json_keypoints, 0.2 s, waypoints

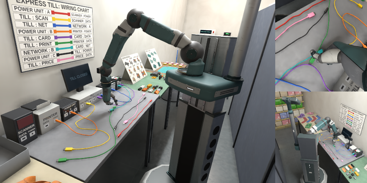R 332 -387 845, -47 -37 -80, 59 54 -60, 0, tips 58 53 111, 20 45 119, 5 37 70. Base. Camera 757 590 1343, -51 -78 -36, -85 53 5
{"arm": {"points": [388.4, -342.3, 941.1, 325.7, -392.3, 851.3, 337.6, -381.6, 839.3], "thumb": [57.6, 53.4, 111.0], "index": [20.2, 45.0, 119.5], "middle": [5.4, 36.6, 70.3]}, "base": [0.0, 0.0, 0.000]}

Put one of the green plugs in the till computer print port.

{"arm": {"points": [386.3, -360.4, 923.2, 318.3, -403.6, 833.8, 330.6, -393.4, 821.7], "thumb": [57.6, 53.3, 111.0], "index": [20.2, 44.8, 119.3], "middle": [5.2, 36.7, 70.3]}, "base": [0.2, 0.0, 0.000]}
